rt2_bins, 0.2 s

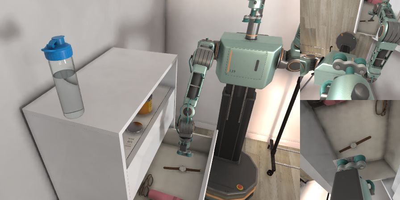R 600 -199 890, 1 0 -100, 6 -100 0, 0. L 318 -10 1527, 0 0 -100, 0 -100 0, 40. Camera 1447 13 1794, -76 -36 -54, -41 91 -3

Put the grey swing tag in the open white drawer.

0 131 128 90 128 128 128 255 128 128 128 128 128 128 0
